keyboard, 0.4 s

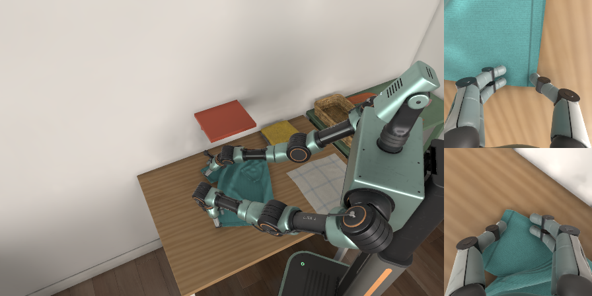R -112 1277 1039, -46 82 35, 44 -14 89, 39, tips 0 -28 145, 12 28 147, -12 28 147. L -48 1278 750, 25 97 9, 5 8 -100, 39, tips 0 28 145, 12 -28 146, -12 -28 147. Base. Camera 1297, -2 74 68, 100 3 0

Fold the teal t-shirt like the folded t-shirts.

R> x14 thumb 0 7 -1 index 0 -6 0 middle 0 -6 0 L> f1 x13 thumb 0 -7 -1 index 0 6 0 middle 0 6 0
